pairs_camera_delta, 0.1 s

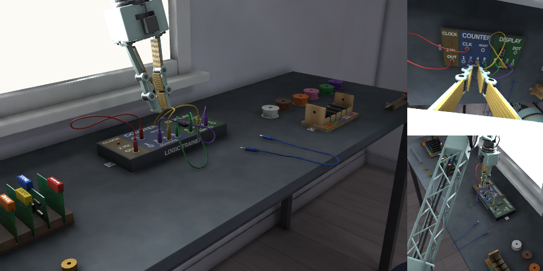R -111 -85 1080, 23 92 31, 72 -38 58, 17. Camera 466, -1 -93 -37

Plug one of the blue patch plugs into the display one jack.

position x=+16 y=-14 z=-9 rotation rx=+14.3 ry=-3.8 rz=+5.1
